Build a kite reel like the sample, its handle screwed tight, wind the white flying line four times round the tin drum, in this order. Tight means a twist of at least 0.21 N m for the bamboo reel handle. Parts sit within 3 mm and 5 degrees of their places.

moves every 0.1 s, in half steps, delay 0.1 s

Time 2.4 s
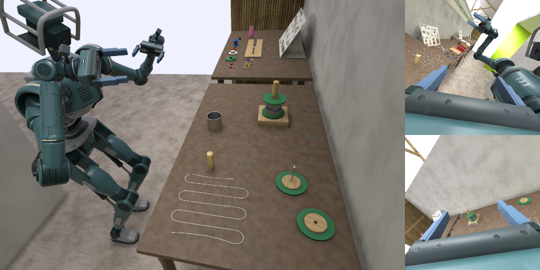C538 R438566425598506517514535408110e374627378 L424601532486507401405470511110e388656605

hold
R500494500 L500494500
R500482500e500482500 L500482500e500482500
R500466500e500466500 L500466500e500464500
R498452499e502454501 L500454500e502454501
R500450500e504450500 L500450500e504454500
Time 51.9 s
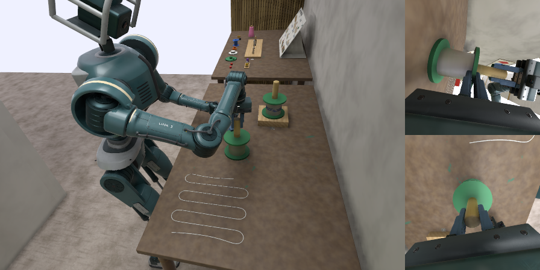C538 R524656457500600500400500506027e493617390 L520670465533499406500400500007e435658547

R502506497
hold
R504506498499502502510
R504506498499502502509
hold
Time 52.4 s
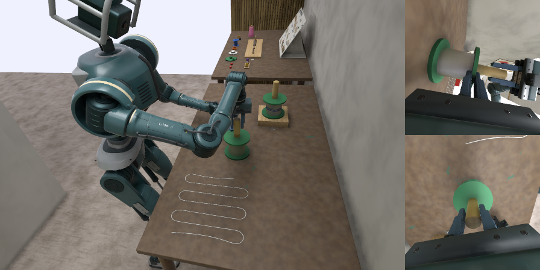C538 R525657456500600500400500510036e493617390 L520670465533499405499400500007e435658547

hold
hold
R498500499
R497500501500492500500
R499500502500458500500
R500500500500420500500
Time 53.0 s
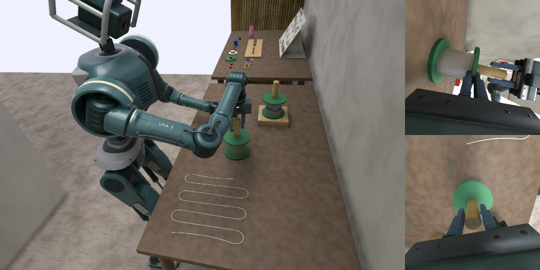C538 R524657456500600500400500503036e493618390 L520670465533499405499400500007e435658547

R501500498502398501500
R500500500502390501500
R500500500502390501500
R500500500500390500500
R502500501501388498500
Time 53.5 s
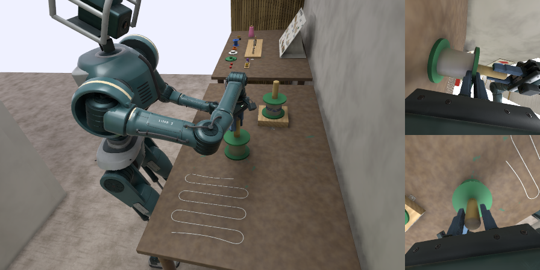C538 R524657456500600500441500419036e494613388 L520670465533499405499400500007e435658547

R500500500502390501500
R500500500502390501500
R500500500500388500500
R500500500500388500500
R500500500502390501500
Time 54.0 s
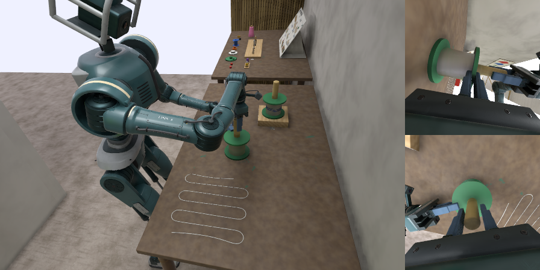C538 R524657456500600500540499409036e496608387 L520670465533499405499400500007e435658547

R500500500502390501500
R502500501501390498500
R502500501500388500500
R500500500500390500500
R500500500502390501500
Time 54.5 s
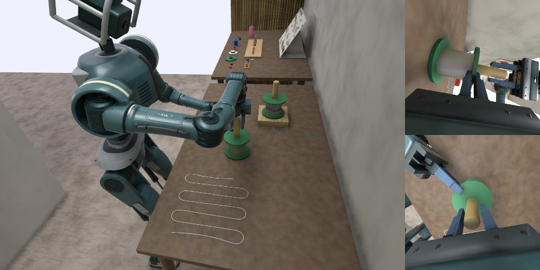C538 R524657456500600499599500489036e496604387 L520670465533499405499400500007e435658547

R500500500502390501500
R500500500500390500500
R500500500500388500500
R500500500502388501500
R500500500502390501500
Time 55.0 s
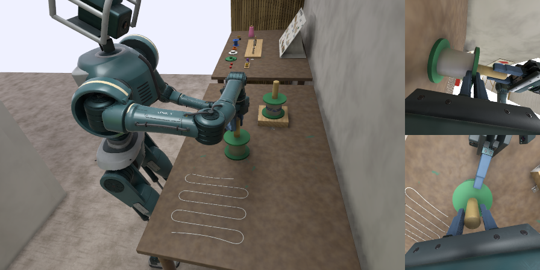C538 R524657456500600500559500581036e497602386 L520670465533499405499400500007e435658547

R501500498500390500500
R501500498500390500500
R502500501500390500500
R502500501500390500500
R500500500500392500500
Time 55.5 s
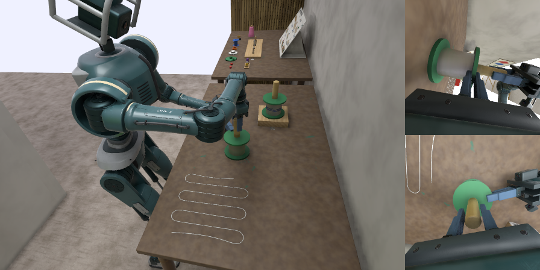C538 R524657456500600500460500592036e497599386 L520670465533499405499400500007e435658547

R500502500500404500500
R500502500500442500500
R500500500500480500500
hold
R500500500500500500478
